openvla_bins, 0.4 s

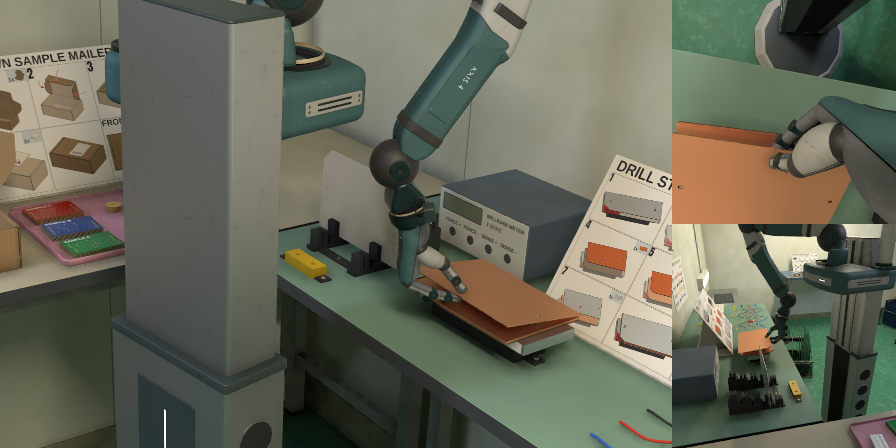R 191 106 1780, 81 52 27, -58 74 33, 0, tips 14 41 124, 22 54 126, 4 56 126. Base. Camera 849, 5 -92 -38

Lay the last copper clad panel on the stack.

128 129 129 128 126 132 0 129 128 128 128 128 128 128 128 128 128 128 128
